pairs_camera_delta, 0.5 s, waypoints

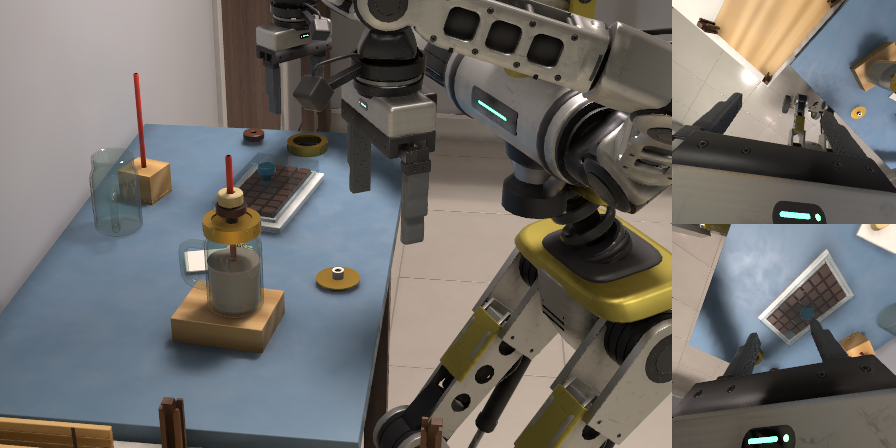R -63 -193 1691, 0 89 45, -75 30 -59, 70. L 48 -19 1065, 0 89 45, -38 -42 82, 110. Base. Camera 762, 0 -89 -45

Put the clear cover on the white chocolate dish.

done
